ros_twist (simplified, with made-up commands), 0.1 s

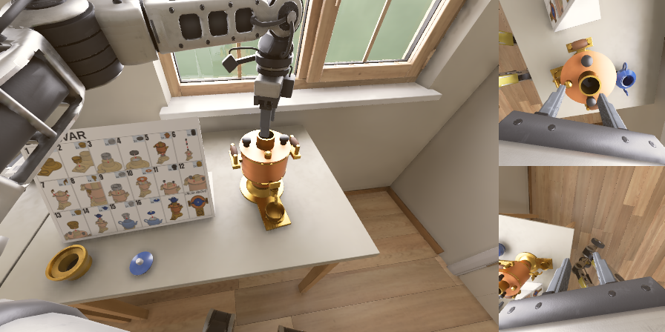R 319 -320 364, 0 0 -100, -73 -68 0, 42. L 505 44 273, 1 1 -100, 100 -8 1, 60. Base. Head 11 46. Camera 119 15 524, 68 13 -72, 19 -98 0

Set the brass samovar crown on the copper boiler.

right_twist: {linear: {x: 0.000, y: 0.000, z: 0.000}, angular: {x: 0.00, y: 0.00, z: 0.00}}
right_gripper: {position: 0.042}
left_twist: {linear: {x: 0.045, y: 0.009, z: -0.019}, angular: {x: -0.03, y: 0.01, z: 0.82}}
left_gripper: {position: 0.060}
cmd_vel: {linear: {x: 0.000, y: 0.000}, angular: {z: 0.00}}
head: {pan: 0.00, tilt: 0.00}
